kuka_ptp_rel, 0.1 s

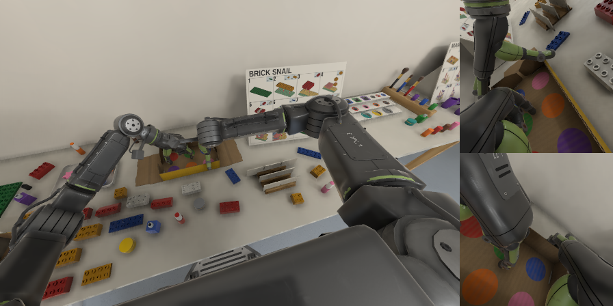R joints 83 24 -97 104 45 -77 88, 494 -25 27, -3 2 -100, 100 1 -3, 96, tips 14 -37 106, 21 132 106, 4 130 108, -13 131 104, -31 124 85. L joints 52 26 -47 84 79 -81 -48, 498 74 16, 1 0 -100, -3 100 0, 47, tips 15 -5 124, 14 -89 125, 6 -44 73, -10 -41 65, -21 -39 59. Torso joints 332. Base. Head -15 51. Camera 91 -19 515, 61 -16 -78, -26 -97 0

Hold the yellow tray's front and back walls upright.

R: PTP_REL {A1 0.01, A2 0.01, A3 0.00, A4 0.05, A5 -0.01, A6 -0.03, A7 0.03}
R: SET_index({index_x 0.2, index_y -0.9, index_z 0.1})
L: PTP_REL {A1 0.51, A2 0.03, A3 0.17, A4 0.38, A5 0.21, A6 -0.54, A7 0.58}
L: GRIP(48.1)
